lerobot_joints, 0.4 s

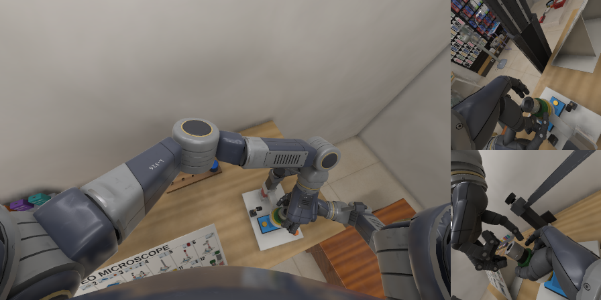R joints 99 37 -120 49 135 -93 -53, 245 -202 179, -45 89 -7, 89 46 3, 34, tips 15 13 125, 15 80 125, 7 43 74, -10 41 66, -22 39 60. L joints -37 65 -85 44 100 -88 -113, 237 -195 216, 7 0 -100, 98 -20 7, 50, tips 15 -14 124, 24 -79 125, 6 -79 125, -10 -40 66, -21 -39 60. Torso joints 830. Base. Head 0 60. Camera 99 -3 854, 49 0 -87, 0 -100 0
{"right_j1.pos": 98.7, "right_j2.pos": 36.6, "right_j3.pos": -120.1, "right_j4.pos": 48.8, "right_j5.pos": 135.3, "right_j6.pos": -92.6, "right_j7.pos": -53.2, "right_grip.pos": 35, "right_thumb_x.pos": 14.6, "right_thumb_y.pos": 13.3, "right_thumb_z.pos": 124.6, "right_index_x.pos": 15.1, "right_index_y.pos": 80.4, "right_index_z.pos": 124.9, "right_middle_x.pos": 6.6, "right_middle_y.pos": 43.3, "right_middle_z.pos": 74.1, "right_ring_x.pos": -10.1, "right_ring_y.pos": 40.7, "right_ring_z.pos": 65.5, "right_little_x.pos": -21.7, "right_little_y.pos": 39.2, "right_little_z.pos": 59.5, "left_j1.pos": -37.0, "left_j2.pos": 64.8, "left_j3.pos": -85.3, "left_j4.pos": 43.7, "left_j5.pos": 99.8, "left_j6.pos": -87.8, "left_j7.pos": -113.4, "left_grip.pos": 52, "left_thumb_x.pos": 14.9, "left_thumb_y.pos": -14.4, "left_thumb_z.pos": 123.9, "left_index_x.pos": 23.6, "left_index_y.pos": -79.1, "left_index_z.pos": 125.3, "left_middle_x.pos": 6.1, "left_middle_y.pos": -79.1, "left_middle_z.pos": 125.1, "left_ring_x.pos": -9.7, "left_ring_y.pos": -40.4, "left_ring_z.pos": 65.6, "left_little_x.pos": -21.4, "left_little_y.pos": -39.2, "left_little_z.pos": 59.5, "t1.pos": 829.7, "forward.pos": 0.0, "left.pos": 0.0, "turn_left.pos": 0.0, "pan.pos": 0.0, "tilt.pos": 60.3}

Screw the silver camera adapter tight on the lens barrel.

{"right_j1.pos": 102.3, "right_j2.pos": 37.0, "right_j3.pos": -122.3, "right_j4.pos": 52.6, "right_j5.pos": 134.1, "right_j6.pos": -90.4, "right_j7.pos": -52.5, "right_grip.pos": 28, "right_thumb_x.pos": 14.6, "right_thumb_y.pos": 18.2, "right_thumb_z.pos": 124.6, "right_index_x.pos": 15.0, "right_index_y.pos": 75.0, "right_index_z.pos": 125.6, "right_middle_x.pos": 6.6, "right_middle_y.pos": 43.3, "right_middle_z.pos": 73.6, "right_ring_x.pos": -10.1, "right_ring_y.pos": 40.7, "right_ring_z.pos": 65.1, "right_little_x.pos": -21.3, "right_little_y.pos": 39.2, "right_little_z.pos": 59.1, "left_j1.pos": -30.2, "left_j2.pos": 61.4, "left_j3.pos": -83.3, "left_j4.pos": 49.6, "left_j5.pos": 99.2, "left_j6.pos": -81.9, "left_j7.pos": -102.6, "left_grip.pos": 51, "left_thumb_x.pos": 14.6, "left_thumb_y.pos": -14.2, "left_thumb_z.pos": 124.0, "left_index_x.pos": 23.8, "left_index_y.pos": -79.6, "left_index_z.pos": 125.3, "left_middle_x.pos": 6.0, "left_middle_y.pos": -79.2, "left_middle_z.pos": 125.0, "left_ring_x.pos": -9.8, "left_ring_y.pos": -40.3, "left_ring_z.pos": 65.0, "left_little_x.pos": -21.3, "left_little_y.pos": -39.2, "left_little_z.pos": 59.7, "t1.pos": 829.7, "forward.pos": 0.1, "left.pos": 0.1, "turn_left.pos": 0.0, "pan.pos": 0.1, "tilt.pos": 60.2}
